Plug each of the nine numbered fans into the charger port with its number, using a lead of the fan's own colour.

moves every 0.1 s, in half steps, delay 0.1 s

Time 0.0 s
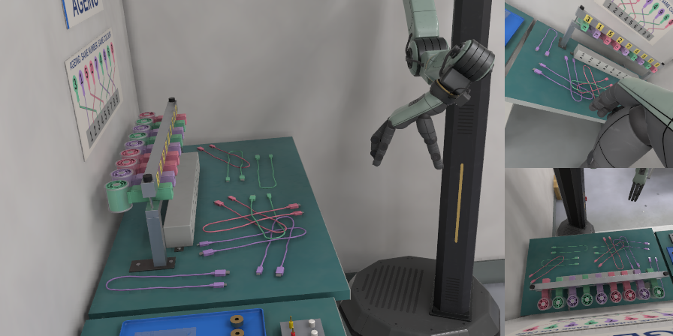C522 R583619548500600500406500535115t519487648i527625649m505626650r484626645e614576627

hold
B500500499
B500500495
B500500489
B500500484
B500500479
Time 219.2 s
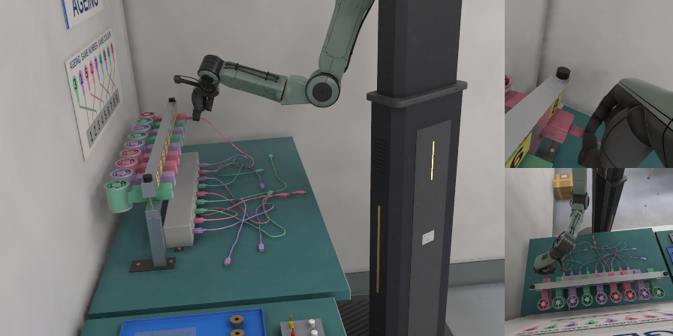C522 R441632701472595512498486599000t522547628i525566631m508554576r487552568e545599649

R496500502489500500500
R499500503487498499500
R501498502489498500500
hold
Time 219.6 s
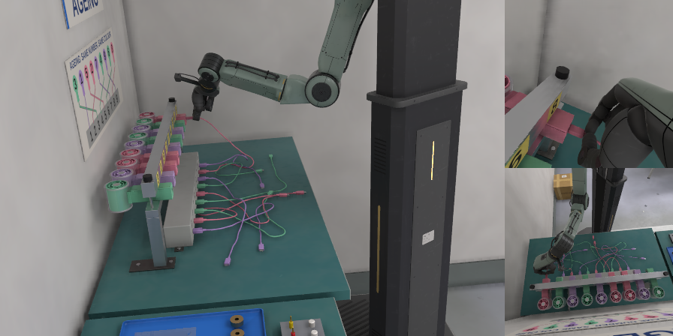C522 R441632701472596507497492600000t522547629i525565631m508554576r487552567e545599649

Rt501507496i501493496
R500500500499500498500t500504497i500495497
Rt500503498i500496498m500500501
Rr500499501
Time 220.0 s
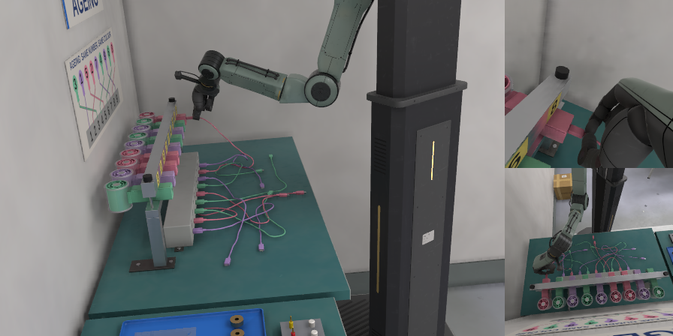C522 R441632700472596505497494600000t522547629i525565631m508554576r487552567e544599650

hold
Rm500499501
hold
R503500501
hold
Rt500505498i501496498
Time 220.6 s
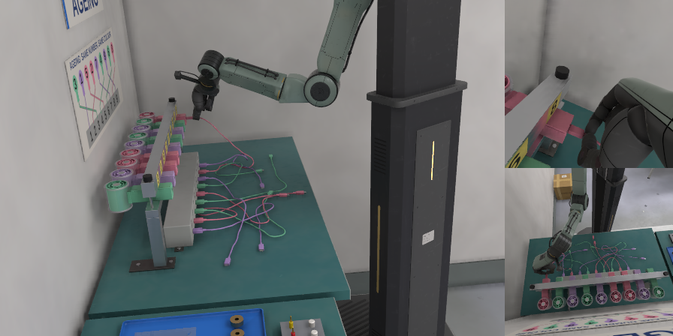C522 R441632701472596505497494600000t522546629i525565631m508553577r487551568e544599650

Rt500506497i501495497
Rt500505498i501496498m500501500
Rt500502499i500498499
Rt500499500i500499500m500499500
Ri500501500m500499500
Rt500499500
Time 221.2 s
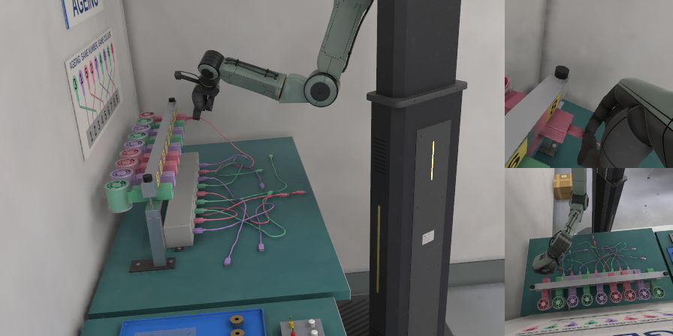C522 R441632701472596505497494600000t522546629i525565631m508554577r487551568e544599650

Rt500499500i500502500
Rt500497500i499504500m500500503r500499503
Rt500494500i499507500m500500507r500499506
Rm500500507r500499506
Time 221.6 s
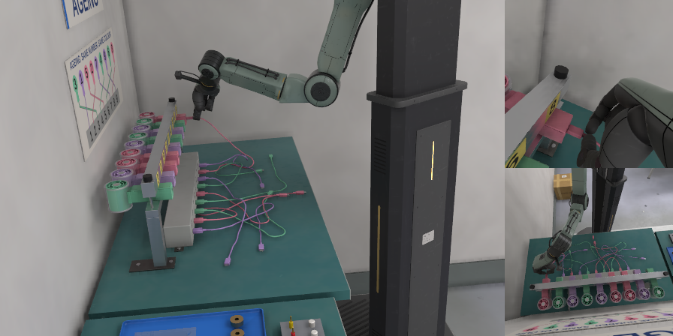C522 R441632701472596505497494600000t522544629i524568631m508553579r487550570e544599650

R500500500t500497500r500499507
Rm500501504r500499505
Rm500500503r500499504
hold
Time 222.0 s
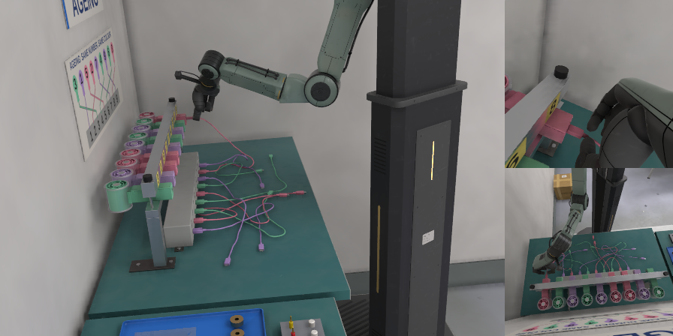C522 R441632701472596505497494600004t522540629i524573631m508553586r487549578e544599650

R502496499m500500502
R504486500m500500502r500500501
R509478501m500500502
R513474501
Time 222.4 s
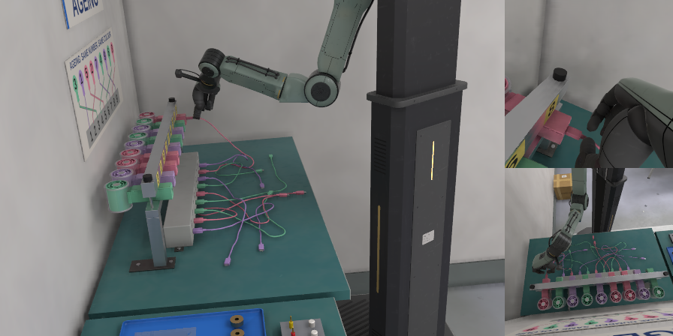C522 R442630701472596505497494600004t522540629i524573631m508553588r487548579e545599650

R515478500500496500500
R514490498500492500500
R512504497500490500500
R505514496500490500500
